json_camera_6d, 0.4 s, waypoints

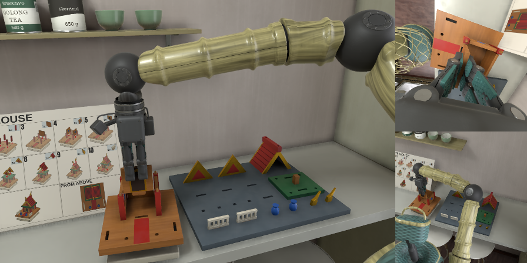R -145 94 694, 2 93 36, -18 -35 92, 7. Camera 535, -2 -93 -36
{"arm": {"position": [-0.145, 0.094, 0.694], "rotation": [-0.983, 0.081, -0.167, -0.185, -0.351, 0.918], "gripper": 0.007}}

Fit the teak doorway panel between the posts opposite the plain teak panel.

{"arm": {"position": [-0.144, 0.102, 0.699], "rotation": [-0.983, 0.073, -0.170, -0.185, -0.349, 0.919], "gripper": 0.000}}
